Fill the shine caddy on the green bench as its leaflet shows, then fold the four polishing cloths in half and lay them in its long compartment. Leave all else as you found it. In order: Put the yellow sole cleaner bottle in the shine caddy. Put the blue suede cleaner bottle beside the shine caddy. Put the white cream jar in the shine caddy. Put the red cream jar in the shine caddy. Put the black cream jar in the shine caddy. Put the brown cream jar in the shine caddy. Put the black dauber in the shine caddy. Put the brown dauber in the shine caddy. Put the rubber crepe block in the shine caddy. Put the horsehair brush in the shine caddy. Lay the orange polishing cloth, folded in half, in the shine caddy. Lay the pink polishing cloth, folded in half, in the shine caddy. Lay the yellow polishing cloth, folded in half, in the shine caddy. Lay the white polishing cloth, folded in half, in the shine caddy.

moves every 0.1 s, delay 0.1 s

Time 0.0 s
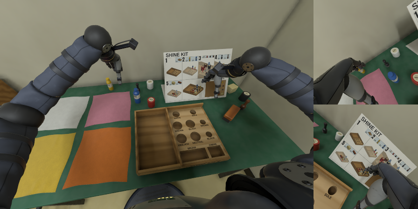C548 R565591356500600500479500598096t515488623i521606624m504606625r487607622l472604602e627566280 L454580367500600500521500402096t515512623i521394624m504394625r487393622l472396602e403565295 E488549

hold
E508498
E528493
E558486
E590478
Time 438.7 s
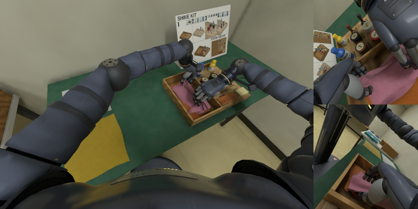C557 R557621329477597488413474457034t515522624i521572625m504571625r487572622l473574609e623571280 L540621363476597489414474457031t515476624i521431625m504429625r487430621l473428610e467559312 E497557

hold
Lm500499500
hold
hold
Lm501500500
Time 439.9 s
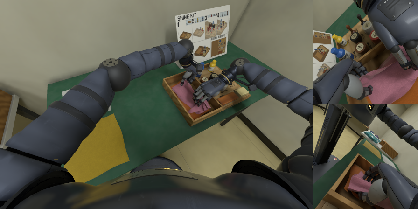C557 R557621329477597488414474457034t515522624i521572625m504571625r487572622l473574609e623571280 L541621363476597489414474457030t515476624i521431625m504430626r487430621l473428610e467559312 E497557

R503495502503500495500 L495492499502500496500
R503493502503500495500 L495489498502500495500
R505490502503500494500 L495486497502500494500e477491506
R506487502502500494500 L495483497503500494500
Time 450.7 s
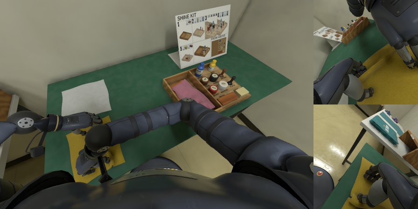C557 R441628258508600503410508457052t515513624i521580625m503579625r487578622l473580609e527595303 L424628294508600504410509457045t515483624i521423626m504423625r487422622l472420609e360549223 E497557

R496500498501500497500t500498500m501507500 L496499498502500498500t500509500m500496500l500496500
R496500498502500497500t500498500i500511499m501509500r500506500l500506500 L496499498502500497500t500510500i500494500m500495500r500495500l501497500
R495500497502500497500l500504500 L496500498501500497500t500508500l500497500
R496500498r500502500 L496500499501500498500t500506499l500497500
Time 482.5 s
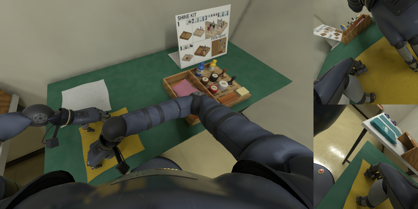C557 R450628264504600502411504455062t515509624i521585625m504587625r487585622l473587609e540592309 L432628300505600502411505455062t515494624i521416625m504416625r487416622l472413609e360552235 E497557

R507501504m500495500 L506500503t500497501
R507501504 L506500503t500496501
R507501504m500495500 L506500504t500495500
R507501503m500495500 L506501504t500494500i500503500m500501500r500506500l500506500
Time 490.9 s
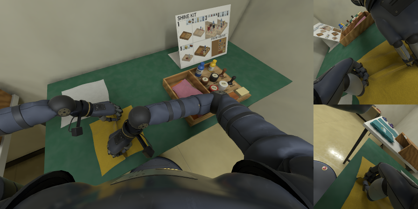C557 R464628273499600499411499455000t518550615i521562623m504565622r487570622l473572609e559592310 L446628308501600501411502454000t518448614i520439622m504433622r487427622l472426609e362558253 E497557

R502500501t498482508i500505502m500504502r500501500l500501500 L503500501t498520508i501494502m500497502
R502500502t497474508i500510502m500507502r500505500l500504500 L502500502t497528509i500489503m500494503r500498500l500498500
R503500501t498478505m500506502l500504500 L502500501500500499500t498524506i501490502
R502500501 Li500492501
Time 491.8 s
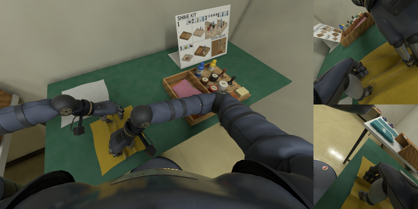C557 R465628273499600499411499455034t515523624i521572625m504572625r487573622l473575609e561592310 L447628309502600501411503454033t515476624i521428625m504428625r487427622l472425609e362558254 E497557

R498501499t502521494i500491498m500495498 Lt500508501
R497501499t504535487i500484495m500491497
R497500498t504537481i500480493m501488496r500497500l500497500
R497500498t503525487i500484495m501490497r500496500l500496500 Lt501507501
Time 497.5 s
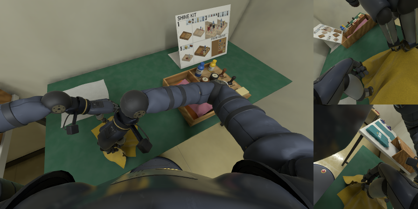C557 R463609273499600499411499455000t516544622i522557625m505554624r487552622l472553609e554583315 L446622307501600500411501454035t515478624i521428625m504428625r487427622l472425609e361556251 E497557

L504504492
L503505493
L502507494
L501508496
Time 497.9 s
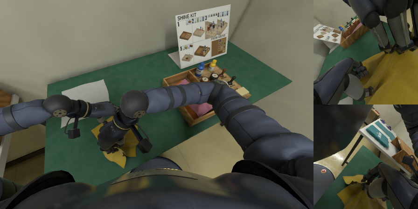C557 R463609273499600499411499455000t516544622i522557625m505554624r487552622l472553609e554583315 L447623304501600500411501454035t515478624i521428625m504428625r487427622l472425609e361557251 E497557

L501509497500500499500
L501509498
L500506499
hold
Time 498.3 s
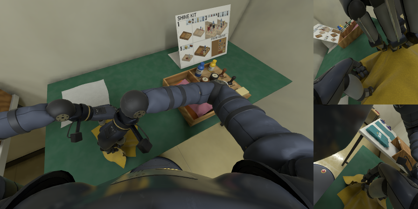C557 R463609273499600499411499455000t516544622i522557625m505554624r487552622l472553609e554583315 L448627303501600500411501454035t515478624i521428625m504428625r487427622l472425609e361558250 E497557

hold
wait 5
L500499501t500499500i500499500r500505500l500505500
Lt501484497i500507499m500504499
L500500500t503469490i499515496m500509497
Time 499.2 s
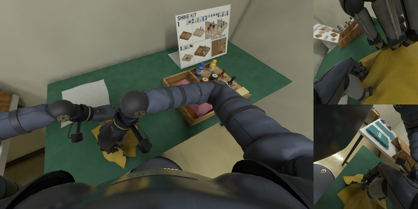C557 R463609273499600499411499455000t516544622i522557625m505554624r487552622l472553609e554583315 L448628303501600500411502454031t516475624i521429625m504428625r487431622l472429609e361558251 E497557

Lt504461483i499521494m500512496r500503500l501502500
Lt504470485i499518495m500511497r500504500l501504500
Lt502485493i500512497m500507499r500505500l500505500
Lt502485493i500516495m500506499r500505500l500505500
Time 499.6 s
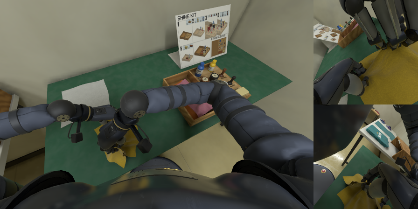C557 R463609273499600499411499455000t516544622i522557625m505554624r487552622l472553609e554583315 L448628303502600500411502454000t517449616i520438624m504440622r487435622l473434609e361558250 E497557

Lt502487494m500506499r500505500l500505500
L500499500t502483491i499519493m501507498r500505500l500505500
Lt502485492l500504500
Lt501487494i499518494m500505499r500503500
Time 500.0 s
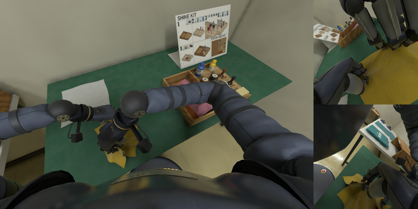C557 R463609273499600499411499455000t516544622i522557625m505554624r487552622l472553609e554583315 L448627303502600500411502454000t517449617i521438624m504443623r487441622l472440609e361558250 E497557

Lt501490496i499516495m500504499l500502500
Lt500493498i500514496r500502500
Lt500498500i500512497m500502500r500502500l500502500
Lt499502502i500509498m500501501
Lt499505502i499507498r500502500l500502500
Lt499505502l500502500
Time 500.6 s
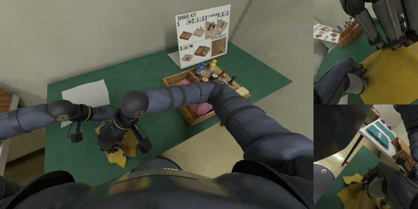C557 R463609273499600499411499455000t516544622i522557625m505554624r487552622l472553609e554583315 L448627303502600500411502454000t517451619i521439625m504444624r487444622l472442609e361558250 E497557

Lt499505502i500504499m500499500r500502500
Lt499505502i500502500
Lt500505502
Li500499500
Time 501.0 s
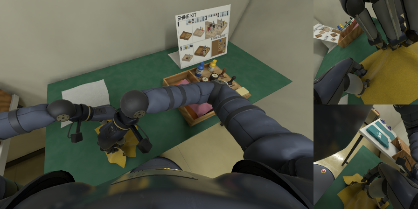C557 R463609273499600499411499455000t516544622i522557625m505554624r487552622l472553609e554583315 L448627303502600500411502454000t515458622i521442625m504443624r487447622l472444609e361558250 E497557

Lt500504501i500499500
hold
Lt499507502i500498501m500497501r500492500l500493500
Lt499505501
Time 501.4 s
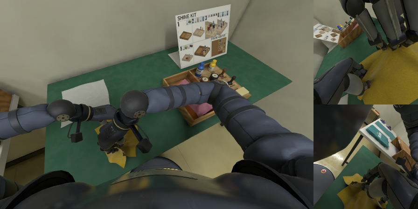C557 R463609273499600499411499455000t516544622i522557625m505554624r487552622l472553609e554583315 L448627303502600500411502454005t515462623i521442625m504443625r487447622l472444609e361558250 E497557

Lt500504501
hold
Lt500495500i500505500m500504500r500505500l500505500
Lt500494500i500506500m500505500
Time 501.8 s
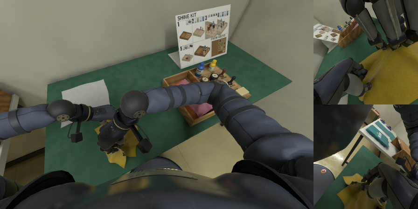C557 R463609273499600499411499455000t516544622i522557625m505554624r487552622l472553609e554583315 L448627303502600500411502454011t515467625i521440626m504440625r487439622l472438609e361558250 E497557

Lt500494500i500507500m500505500r501506500l501506500
Lt500495500i500507500m500505500r501506500l501506500
Lt500495500i500507499m500505500r500506500l500506500
Lt500493500i500507498m500506500r500506499l500506500
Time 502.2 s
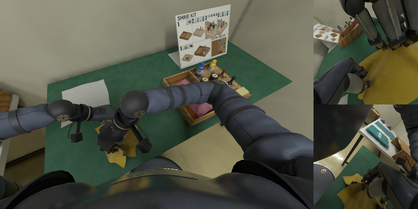C557 R463609273499600499411499455000t516544622i522557625m505554624r487552622l472553609e554583315 L448627303502600500411502454000t515461625i521447627m504447626r488447622l472446610e361558250 E497557

Lt500495499i500504498m500506499r500505499l500504500
Lt500490497i499507498m500503499
Lt501480493i498512495m501506497
Lt502472490i498516494m501508496
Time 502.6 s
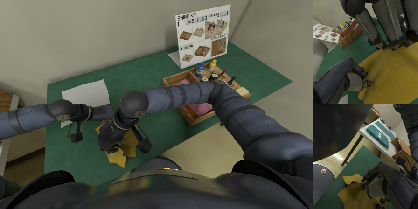C557 R463609273499600499411499455000t516544622i522557625m505554624r487552622l472553609e554583315 L448627303502600500411502454000t515462626i522448626m504450626r488453621l472451610e361558250 E497557

Lt503471489i498517493
hold
hold
hold
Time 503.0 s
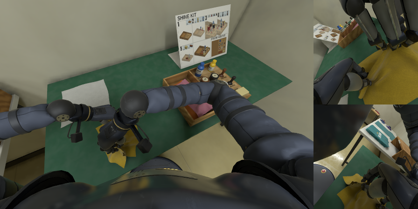C557 R463609273499600499411499455000t516544622i522557625m505554624r487552622l472553609e554583315 L448627303502600500411502454000t517460626i525448626m504452626r488453621l472451610e361558250 E497557

R500499499 L499493502
L498486504
R500498500 L498483505
R501497500 L499483504
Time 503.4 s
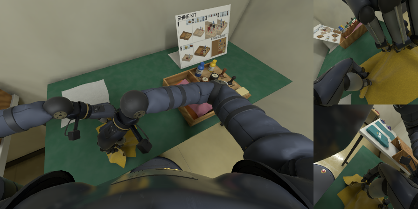C557 R463609272499600499411499455000t516544622i522557625m505554624r487552622l472553609e554583315 L447624304502600500411502454000t517460626i525448626m504452625r488453621l472451610e361557250 E497557

R501496500 L499482504
R501495500 L499481504
R501494501 L500480504500501500500
R502492501 L501478504
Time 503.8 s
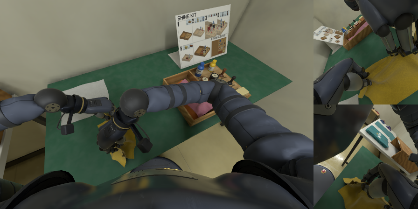C557 R463607273499600499411499455000t516544622i522557625m505554624r487552622l472553609e554582316 L447615306502600501411502455000t517460626i525448626m504452625r488453621l472451610e361554249 E497557

R503489502500501500500 L503477505
R504487503 L504476505
R506485505 L505476505e502493509
R507484505 L506477506e502491511
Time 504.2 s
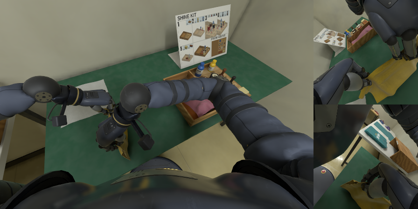C557 R465601274499600499411499455000t516544622i522557625m505554624r487552622l472553609e555579317 L448605308501600501411502455000t517460626i525448626m504452625r488453621l472451610e361552251 E497557

R508485505 L507479507500500501500e503494513
R508487506 L508482508
R510488508 L511485510
R514490510 L514486512500501500500
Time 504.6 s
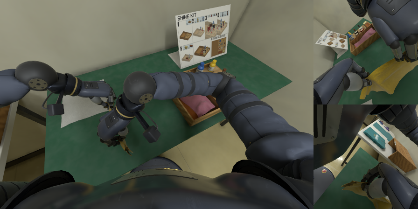C557 R468596277499600499411499455000t516544622i522557625m505554624r487552622l472553609e558575318 L452597312501600500411501455000t517460626i525448626m504452625r488453621l472451610e363550258 E497557

R519490514500501500500 L519487514
R523491517 L523488517
R527491519 L528489520
R531492522 L531490522
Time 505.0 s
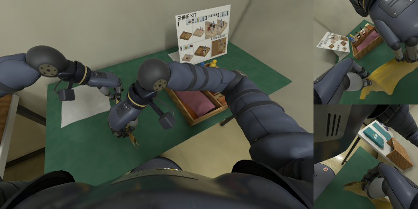C557 R476592282499600499410499456000t516544622i522557625m505554624r487552622l472553609e566574318 L459592317501600500410501456000t517460626i525448626m504452625r488453621l472451610e367549268 E497557

R534492525 L534491524e525493541
R537493526500500499500 L537492526e529492541
R539493528 L541494527e535493542
R538494527 L540496526500500500500e536494538
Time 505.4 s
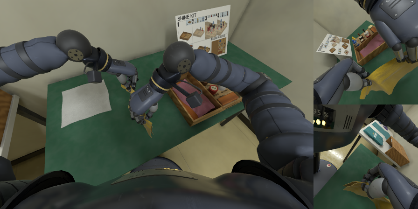C557 R494588295499600499410499456000t516544622i522557625m505554624r487552622l472553609e586572312 L477588329500600500410500456000t517460626i525448626m504452625r488453621l472451610e381546290 E497557

R525496518 L525497517e524496523
L508499506
hold
hold
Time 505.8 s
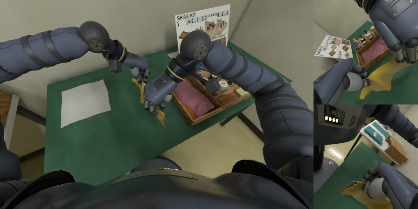C557 R500587299500600499410499456000t516544622i522557625m505554624r487552622l472553609e592572310 L483587334500600500410500456000t517460626i525448626m504452625r488453621l472451610e387545296 E497557

hold
hold
R501500501
L500500499
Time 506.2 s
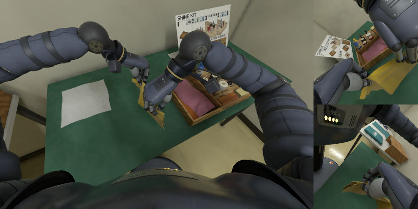C557 R500588299500600499410499456000t516544622i522557625m505554624r487552622l472553609e592572310 L483587334500600500410500456000t517460626i525448626m504452625r488453621l472451610e386545295 E497557

R500500500
L501500500
hold
hold
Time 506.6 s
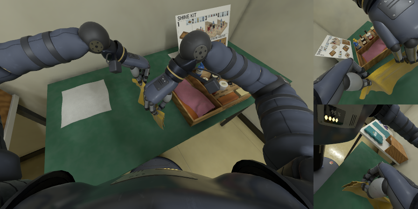C557 R500588299500600499410500456000t516544622i522557625m505554624r487552622l472553609e592572310 L484588334500600500410500456000t517460626i525448626m504452625r488453621l472451610e387545296 E497557

hold
hold
hold
hold
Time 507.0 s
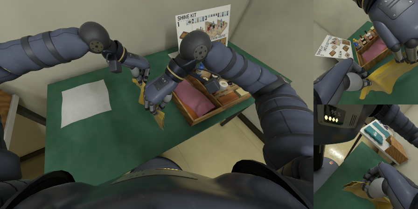C557 R500588299500600499410500456000t516544622i522557625m505554624r487552622l472553609e592572310 L484588334500600500410500456000t517460626i525448626m504452625r488453621l472451610e387545296 E497557

hold
hold
hold
hold
